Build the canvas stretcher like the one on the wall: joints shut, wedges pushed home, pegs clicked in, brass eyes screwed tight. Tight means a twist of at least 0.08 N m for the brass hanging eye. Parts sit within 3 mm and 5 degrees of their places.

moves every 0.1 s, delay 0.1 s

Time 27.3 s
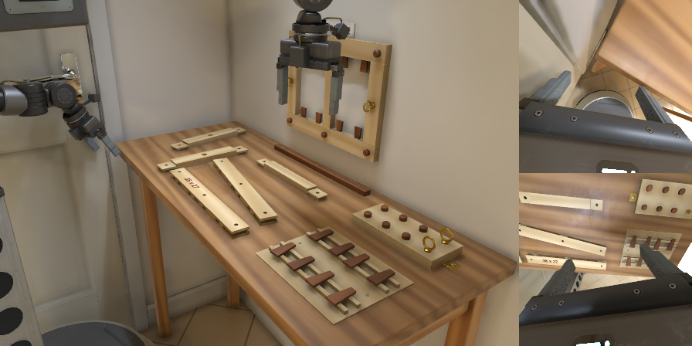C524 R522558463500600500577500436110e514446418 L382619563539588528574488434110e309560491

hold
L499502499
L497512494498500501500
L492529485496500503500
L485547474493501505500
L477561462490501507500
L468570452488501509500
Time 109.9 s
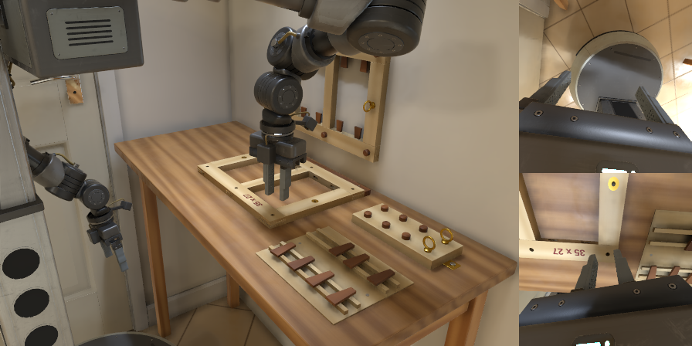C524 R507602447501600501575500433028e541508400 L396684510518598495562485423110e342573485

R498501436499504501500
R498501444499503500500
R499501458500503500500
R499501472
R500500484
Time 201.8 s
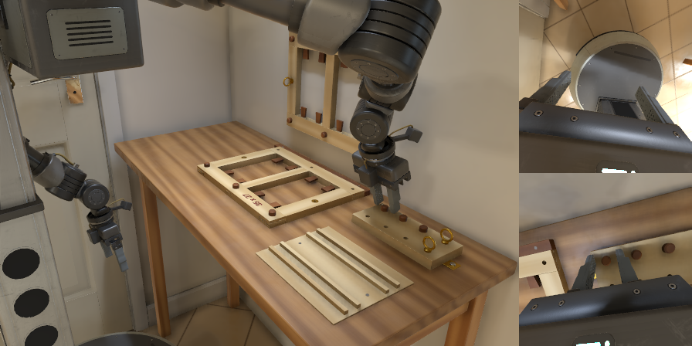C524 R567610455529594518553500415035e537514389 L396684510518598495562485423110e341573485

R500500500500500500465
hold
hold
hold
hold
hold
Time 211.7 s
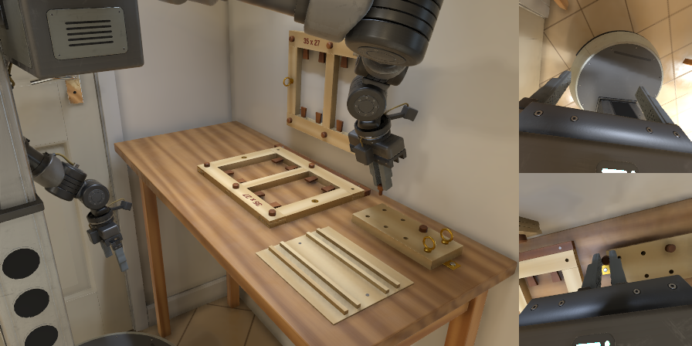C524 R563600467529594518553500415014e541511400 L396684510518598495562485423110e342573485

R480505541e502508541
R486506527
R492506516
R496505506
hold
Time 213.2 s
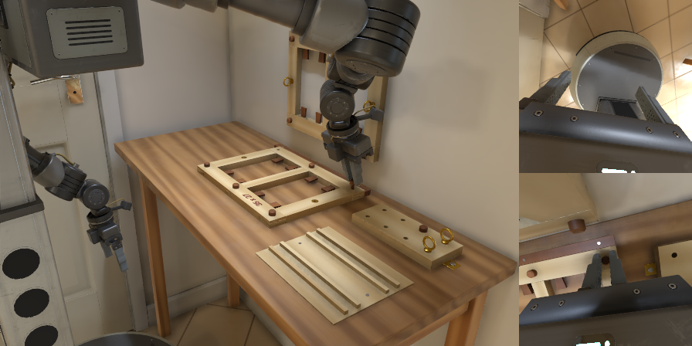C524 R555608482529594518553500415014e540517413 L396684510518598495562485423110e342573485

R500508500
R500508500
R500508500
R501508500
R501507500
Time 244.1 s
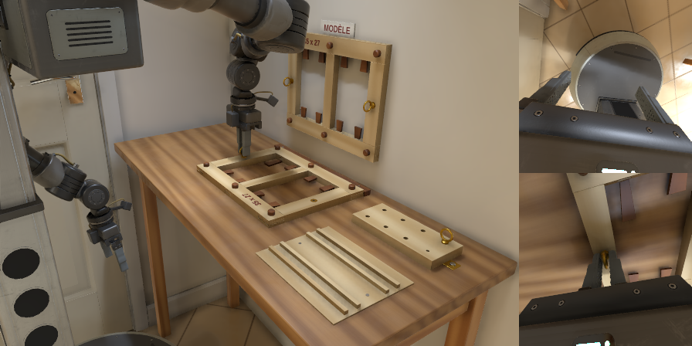C524 R488609532500600500561500421028e511519481 L396684510518598495562485423110e342573485

R499499500500436500500
R499499500500433500500e500482507
R500500500500433500500
R501500500500432500500
R501500500500432500500e499480507
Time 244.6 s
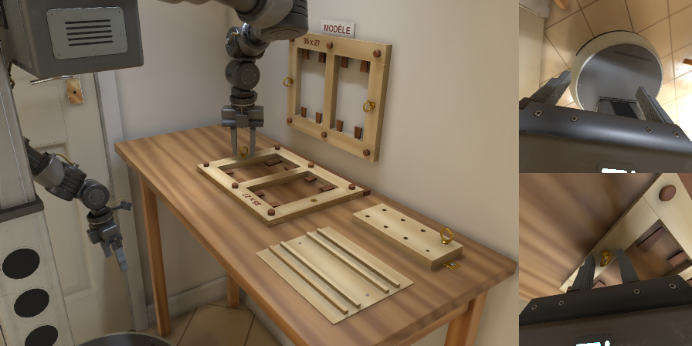C524 R488609532500600500599500517037e511511484 L396684510518598495562485423110e342573485

R501500500500432500500
R500500500500433500500
R500500500500432500500e494480510
R500499500500433500500e495484508
R500499500500432500500e497493505
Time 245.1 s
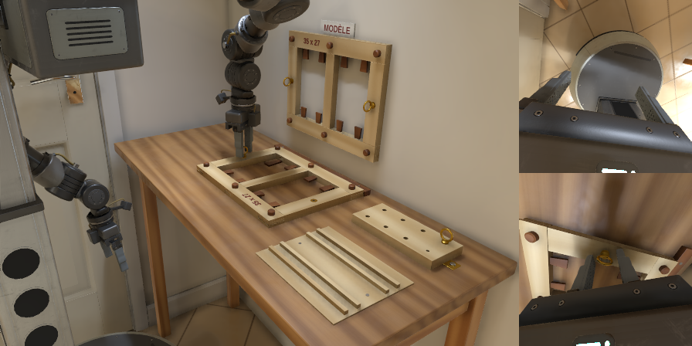C524 R488609533500600500527500596037e509502489 L396684510518598495562485423110e342573485

R500500500500433501500e500499501
R500500500500433500500e500499500
R500500500500433500500e499499501
R499500500500432500500e499500501
R500500501500433500500e500503500
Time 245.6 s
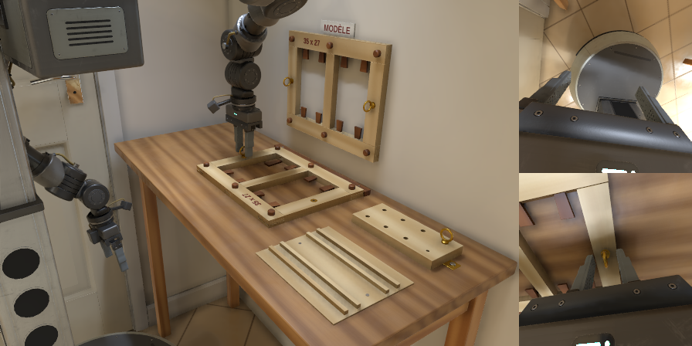C524 R488609533500600500426500567037e508501489 L396684510518598495562485423110e342573485

R500500501500432500500e501503498
R500500500500433500500e500500500
R500500499500432500500e500497500
R499500500500432500500e499499501
R499499500500432500500e500500500
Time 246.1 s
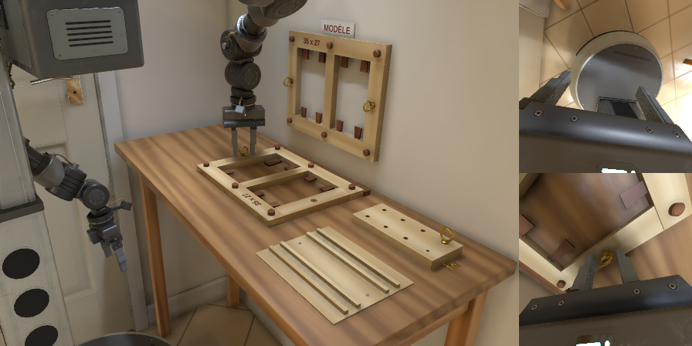C524 R488609533500600500407500463037e508501489 L396684510518598495562485423110e342573485

R499500500500432500500e500501500
R500500499500433500500e501500499
R500500499500432500500e501499499
R500500500500432500500
R500500500500433500500
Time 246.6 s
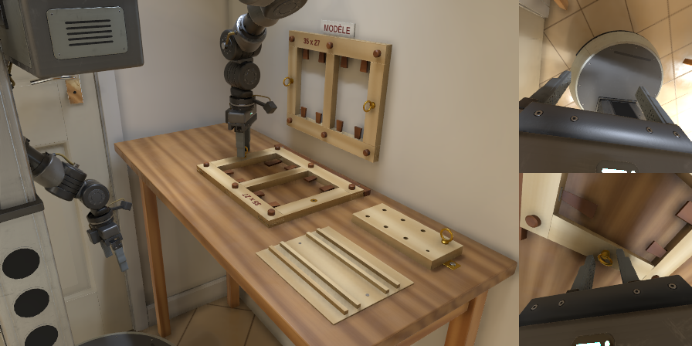C524 R488609532500600500494500400037e508501489 L396684510518598495562485423110e342573485

R500500500500437500500
R500500499499457500500
R500499500499480500463
hold
hold
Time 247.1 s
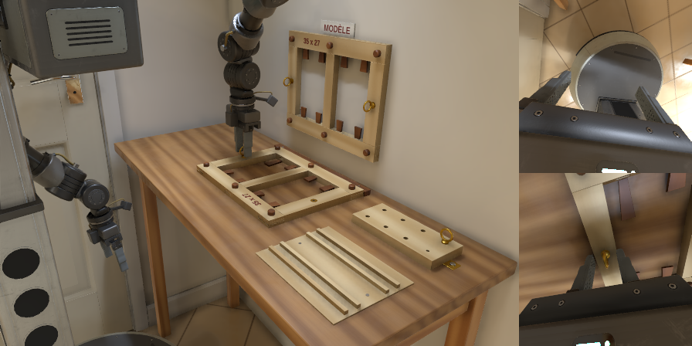C524 R488609533500600500552499414024e505496492 L396684510518598495562485423110e342573485

hold
hold
hold
R500501500500505500500
R500501500500525500500
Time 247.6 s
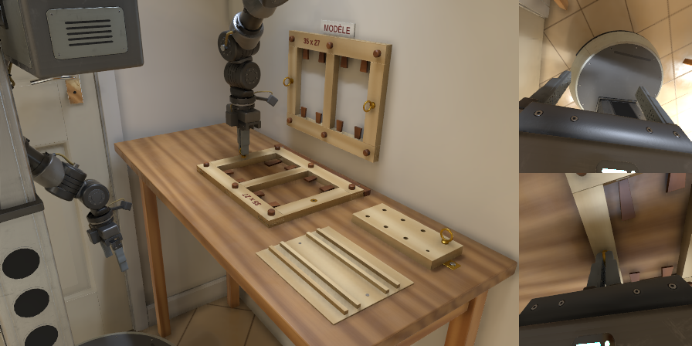C524 R488609533500600500550499413004e505496492 L396684510518598495562485423110e342573485

R500501500500548500500
R500501500500563500500
R500501500501568500500
R500501500501568500500
R500501500500567500500
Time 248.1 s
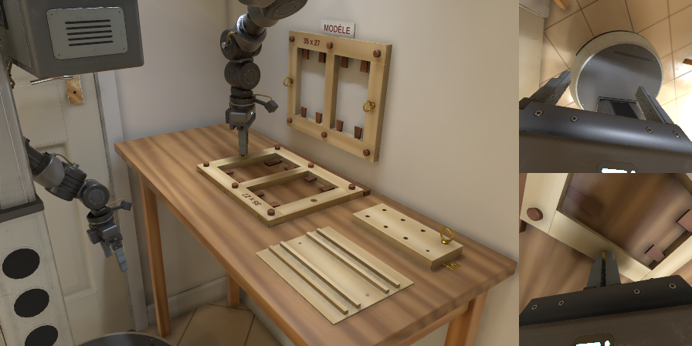C524 R488609533500600500458500409004e509504488 L396684510518598495562485423110e342573485

R501501500500567500500
R501501500500567500500
R501502501500568500500
R501502501500568500500
R501502501500567500500
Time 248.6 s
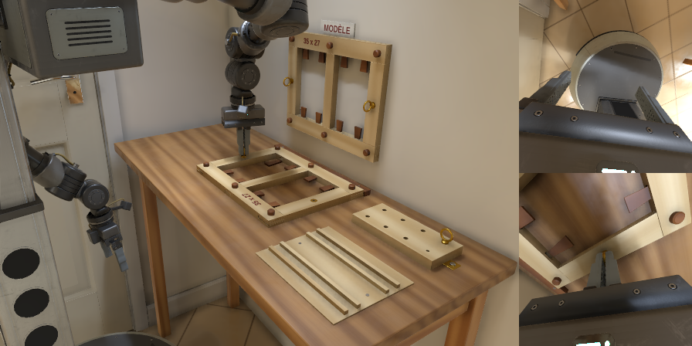C524 R488609533500600500400500498004e510513484 L396684510518598495562485423110e342573485

R502502501500567500500e500511496
R502502500500568500500e500504499
R502502500500569499500e499503500
R502502500500568499500e500501499
R502502500500567500500e500499501
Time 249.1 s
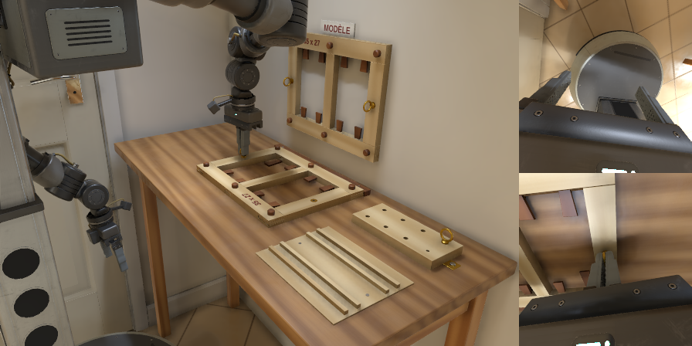C524 R488609533500600500454500589004e511517482 L396684510518598495562485423110e342573485

R502502500500567500500e500500500
R502502500500568500500e499502501
R502502500500568500500e499500502
R502502500500568500500e500500501
R502502499500568500500e500502500
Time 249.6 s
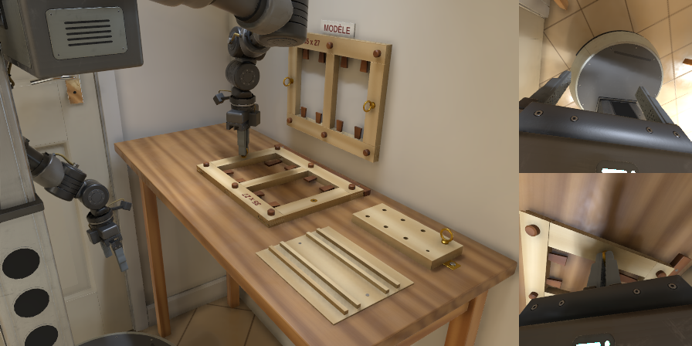C524 R488609533500600500560500580004e511516482 L396684510518598495562485423110e342573485

R501502499500567500500e500501500
R501502499500568500500e499499502
R501502499499568500500e498501501
R501502499499568500500e499501500
R500502499500567500500
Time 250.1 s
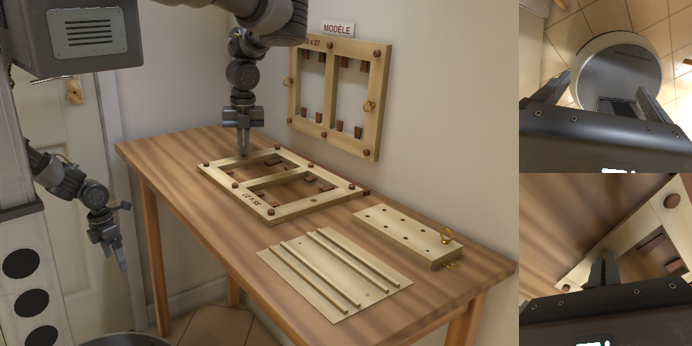C524 R488609533500600500598500482004e511516482 L396684510518598495562485423110e342573485

R500503499500568500500e499511497
R500503500500564500500
R500503500500543500500
R500502500500519500500
hold
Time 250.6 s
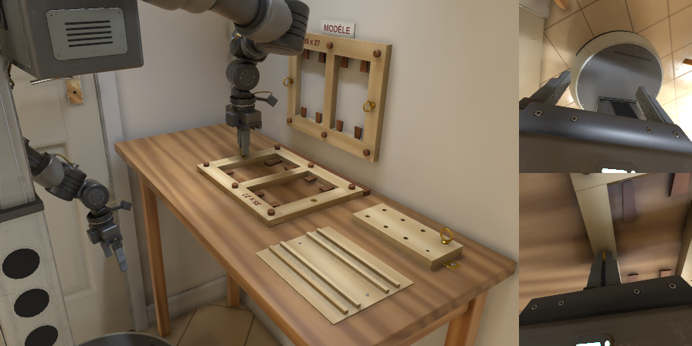C524 R488609533500600500553500415004e510521481 L396684510518598495562485423110e342573485

hold
hold
R500501500500500500533
R500501500500496500500
R500500500500475500500
R500499500500451500500
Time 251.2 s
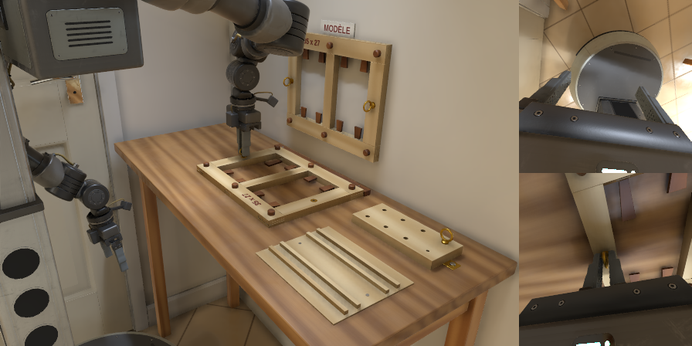C524 R488610532500600500555500416026e510520481 L396684510518598495562485423110e342573485

R500499500500435500500e501482507
R499500499500433500500
R500500500500433500500
R500500500500433500500e499482508
R501499500500433500500
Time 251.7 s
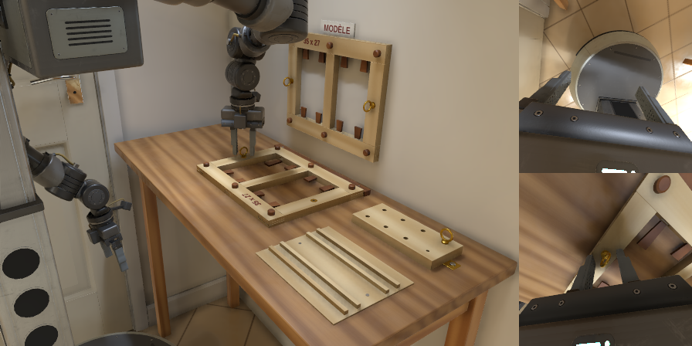C524 R488610532500600500600500506037e511512484 L396684510518598495562485423110e342573485

R500499500500433500500
R500500500500433500500e497481508
R500500501500432500500
R501500500500432500500
R500500500500433500500e496491506
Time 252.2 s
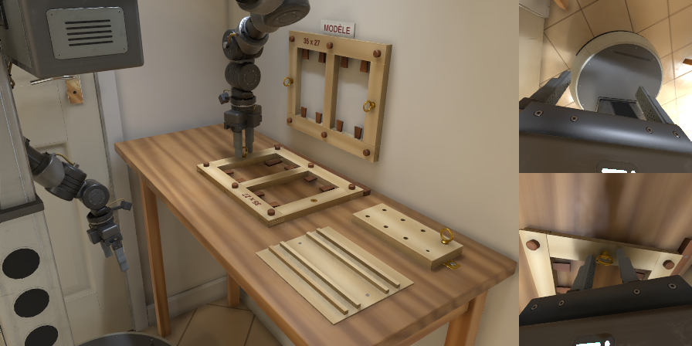C524 R488610533500600500539500592037e509503488 L396684510518598495562485423110e342573485

R500500500500432500500e497496504
R500500500500432500500e500500500
R500499500500432500500e500500500
R500500500500433500500e500502500
R499500500500433500500e499499501
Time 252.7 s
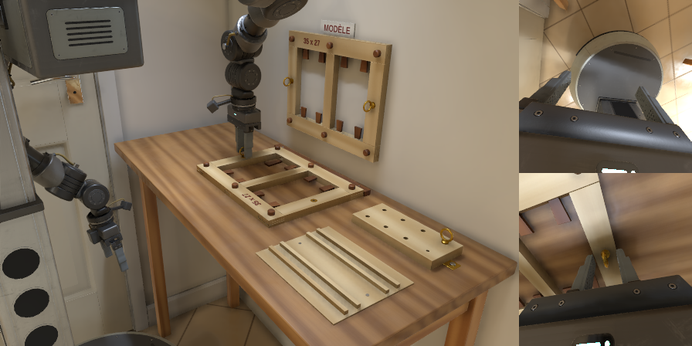C524 R488609533500600500433500575037e508502489 L396684510518598495562485423110e342573485

R499500500500433500500e500500500
R500499500500432500500e500499500
R500500500500433500500e500502500
R500500500500432500500e500500500
R499500500500432500500e500500500
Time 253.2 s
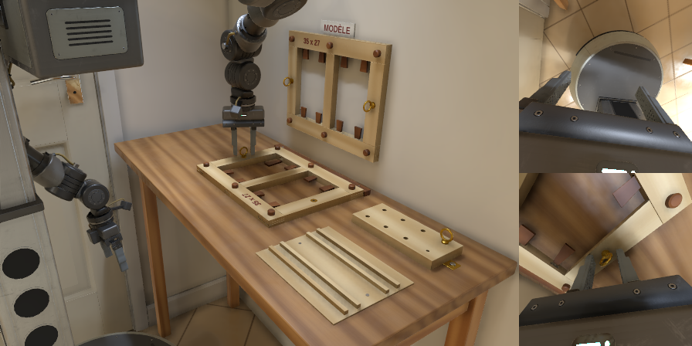C524 R488610533500600500404500473037e508502489 L396684510518598495562485423110e342573485

R500500500500432500500e500499500
R500500500500432500500e500500500
R500500499500433500500e500501501
R500500499500432500500
R500500499500432500500
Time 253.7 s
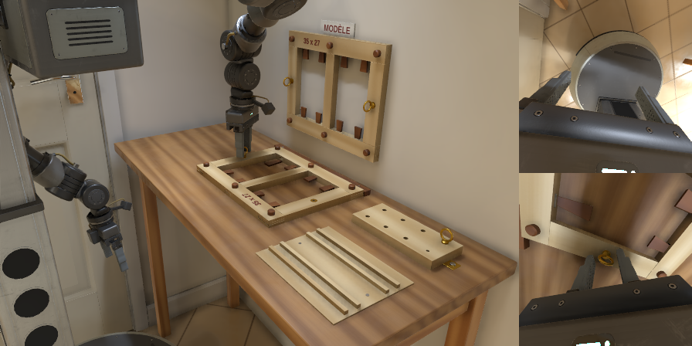C524 R488610533500600500482500402037e508501489 L396684510518598495562485423110e342573485

R500499500500436500500
R500499500499458500500
R500500500499481500463
hold
hold
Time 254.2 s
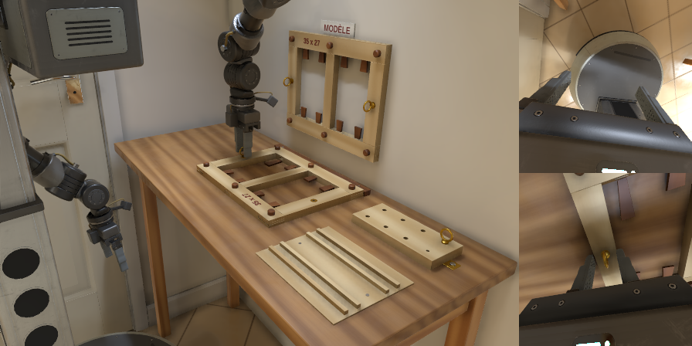C524 R488609532500600500551499414028e505497492 L396684510518598495562485423110e342573485

hold
hold
hold
R500500500500504500500
R500500500500523500500
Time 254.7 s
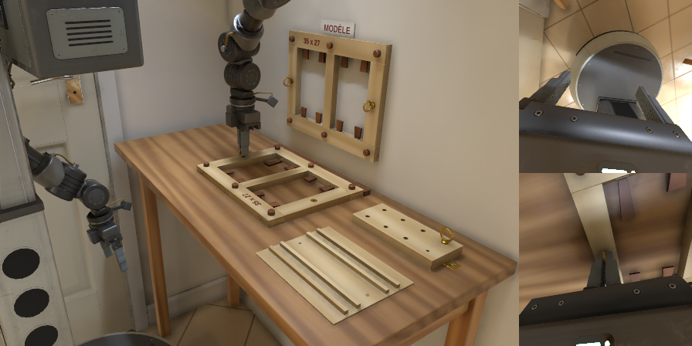C524 R488610532500600500550499413004e505497492 L396684510518598495562485423110e342573485

R500500500500546500500
R500501500500560500500
R500501500500564500500
R500501500501565500500
R500501501500564500500
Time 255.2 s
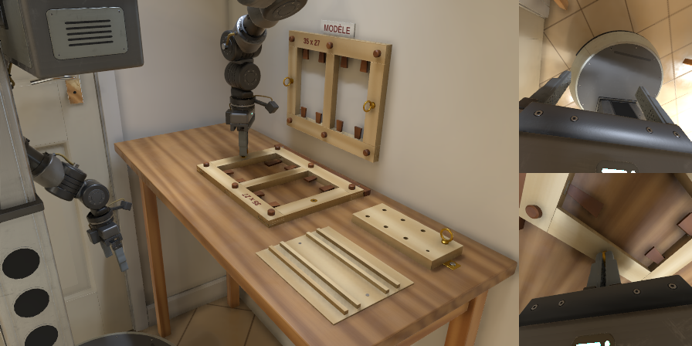C524 R488610533500600500463500407004e509504488 L396684510518598495562485423110e342573485

R501501501500565500500
R501501501500564500500
R501501500500564500500
R501501500500564500500
R501501501500564499500
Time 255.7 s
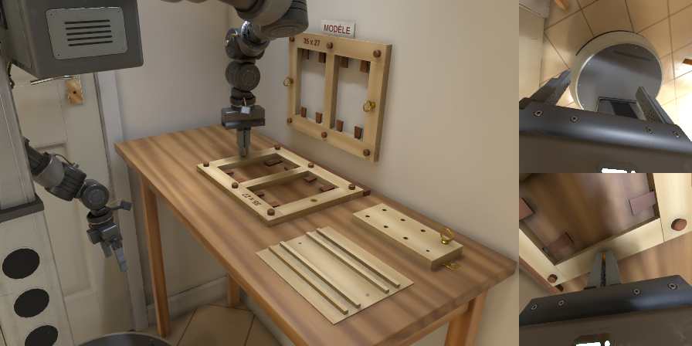C524 R488610532500600500401500488004e511513484 L396684510518598495562485423110e342573485

R501502501500564500500e499512496
R501502501500565500500
R502502500500565500500e500504499
R502502500500565500500e500500501
R502502500500564500500e500498502
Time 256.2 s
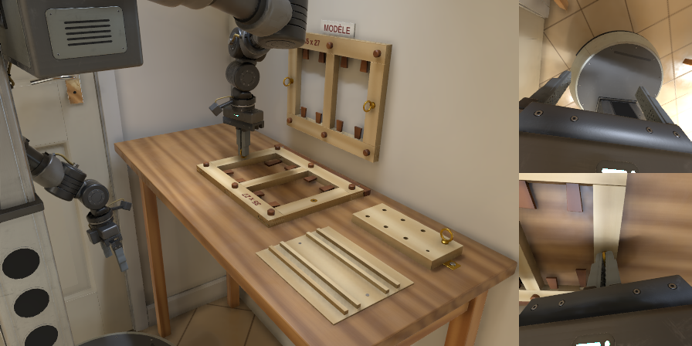C524 R488610532500600500441500581004e511517482 L396684510518598495562485423110e342573485

R501502500500565500500e499501501
R501502500500564500500e499501501
R501503500500565500500e499502500
R501503500500564500500e499501501
R501503500500565500500e499500502
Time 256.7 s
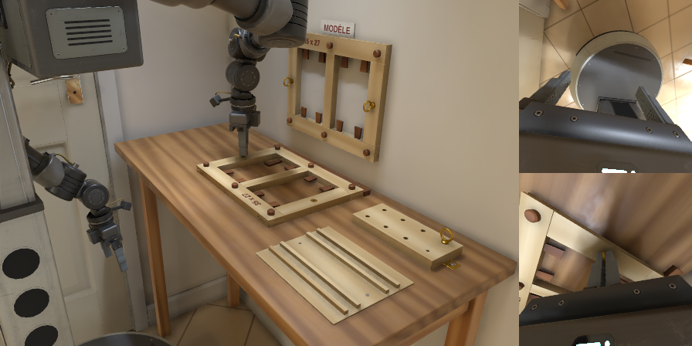C524 R488610533500600500543500590004e511517482 L396684510518598495562485423110e342573485

R501503500500564500500
R501503500500564500500e499503500
R501503500500565500500e499500501
R501503500500565500500e499499501
R501503500500562500500e500500500
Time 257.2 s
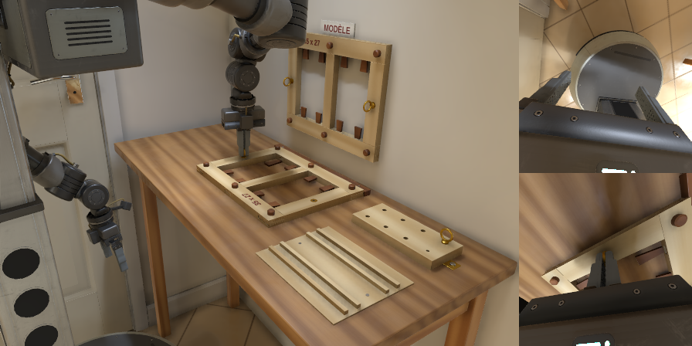C524 R488610533500600500600500506004e510517482 L396684510518598495562485423110e342573485

R501503500500549500500
R500503500500535500500
R500503500500526500500
R500503500500524500500
R500503500500524500500
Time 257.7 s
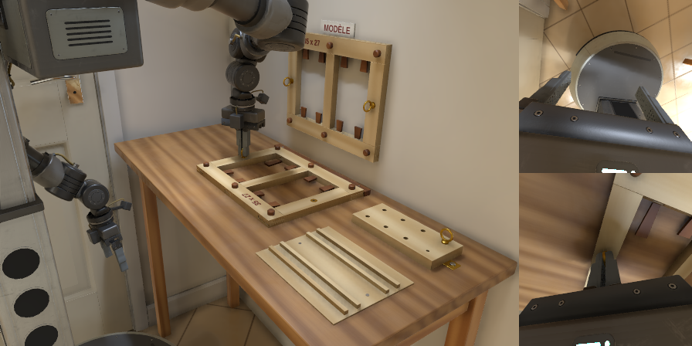C524 R488610533500600500585500447004e510519481 L396684510518598495562485423110e342573485

R500503500500523500500e499504499
R500503500500523500500
R500503500500522500500
R500503500500515500500
hold
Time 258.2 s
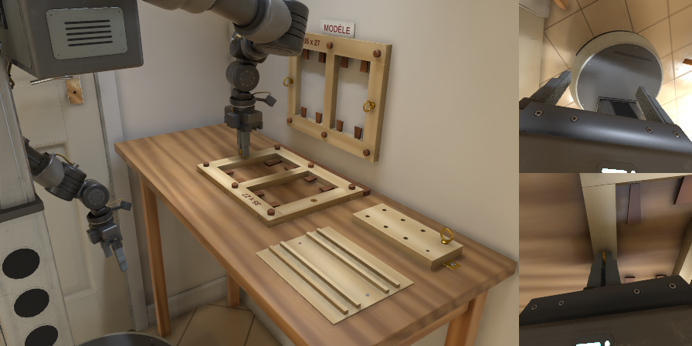C524 R488610533500600500560500420004e510521481 L396684510518598495562485423110e342573485

hold
hold
R500503500500504500500
R500503500500508500500
R500503500500511500500
R500503500500511500500
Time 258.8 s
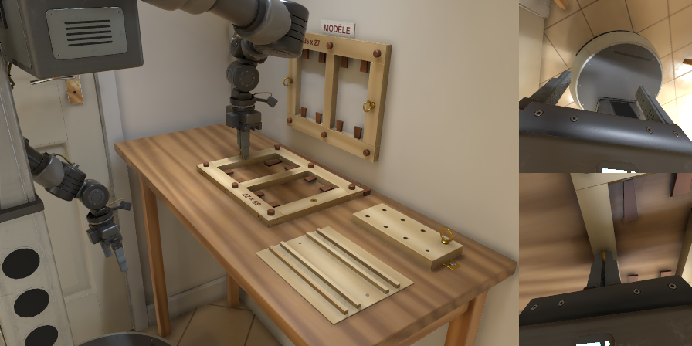C524 R488610533500600500553500416004e510522480 L396684510518598495562485423110e342573485

hold
hold
R500503500500500500500
hold
hold
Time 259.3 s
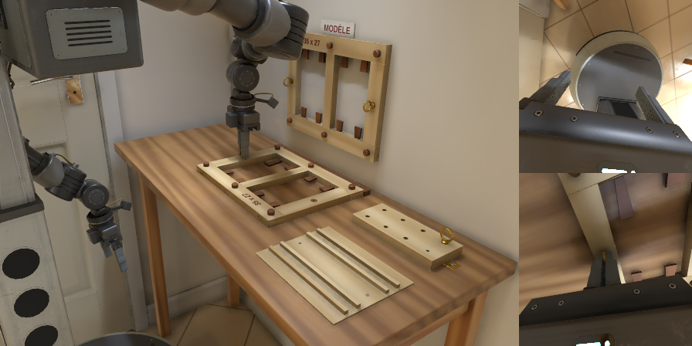C524 R488610533500600500546500411004e510523480 L396684510518598495562485423110e342573485

R500501500500499500533
R500500500500496500500
R500499500500477500500
R500499500500457500500
R500499500500443500500
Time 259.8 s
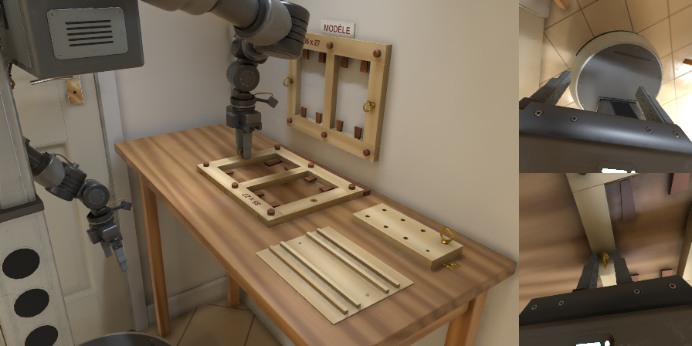C524 R488610532500600500568500426037e510521481 L396684510518598495562485423110e342573485

R500500500500441500500e502484506
R500500500500441500500
R500500500500441500500
R500500500500441500500
R500500500500441500500e499482507
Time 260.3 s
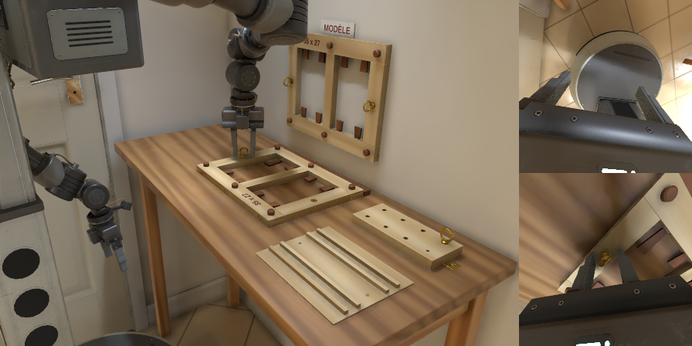C524 R488610533500600500599500514037e511514483 L396684510518598495562485423110e342573485

R500499500500440500500
R500499500500441500500
R500500500500441500500
R501500500500441500500
R501500500500440500500e495482509
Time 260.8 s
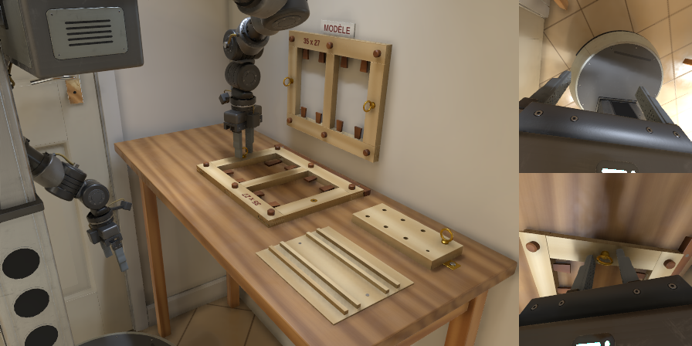C524 R488610533500600500543500590037e510506487 L396684510518598495562485423110e342573485

R500500500500441500500e495485508
R500500500500440500500e496491506
R500500500500444500500e500499500
R500499500500462500500
R500500500500483500463
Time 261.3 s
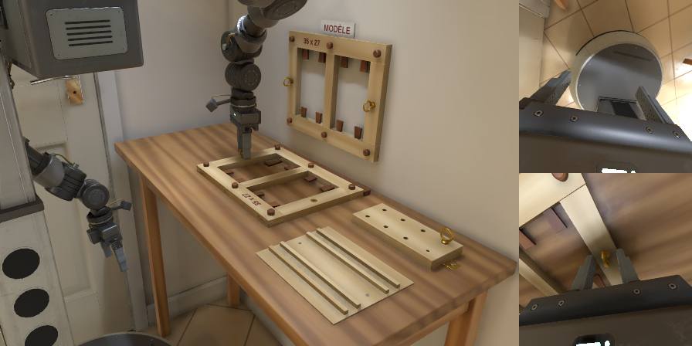C524 R488610533500600500456500590037e508502489 L396684510518598495562485423110e342573485

hold
hold
hold
hold
hold
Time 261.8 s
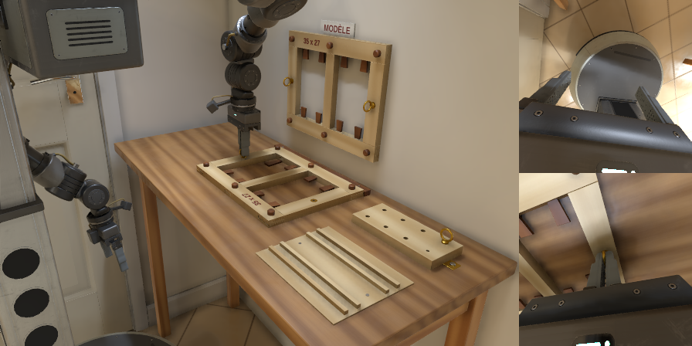C524 R488610533500600500453500588004e508502489 L396684510518598495562485423110e342573485

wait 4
R500500499
hold
hold
R500502499500507500500
R500504499500514500500
R500504499500518500500
R500504499500517500500
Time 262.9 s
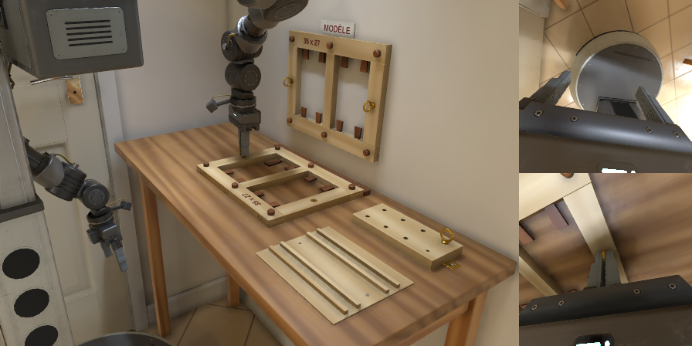C524 R488610533500600500466500594004e509504488 L396684510518598495562485423110e342573485

R500504499500512500500
hold
hold
hold
R500504499499504500500
R500504499499507500500
